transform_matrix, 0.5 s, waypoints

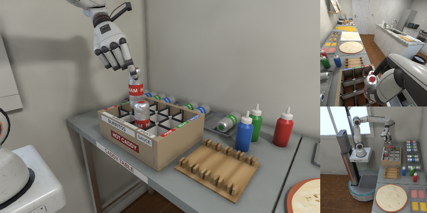R 499 -29 1144, 33 -22 -92, -59 -81 -2, 26, tips 21 34 176, 21 100 177, 9 64 89, -14 61 79, -31 59 72. Base. Camera 96 -541 1263, 67 64 -36, 69 -73 -1
matrix: 0.734 -0.592 0.333 0.499 -0.548 -0.806 -0.224 -0.029 0.402 -0.018 -0.916 1.144; gripper: 0.026; thumb: 0.021 0.034 0.176; index: 0.021 0.100 0.177; middle: 0.009 0.064 0.089; ring: -0.014 0.061 0.079; little: -0.031 0.059 0.072
base: 0.000 0.000 0.000

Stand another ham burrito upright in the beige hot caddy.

matrix: 0.705 -0.636 0.314 0.456 -0.587 -0.772 -0.244 -0.034 0.398 -0.012 -0.917 1.137; gripper: 0.011; thumb: 0.023 0.045 0.174; index: 0.023 0.088 0.175; ring: -0.015 0.061 0.079; little: -0.030 0.059 0.073
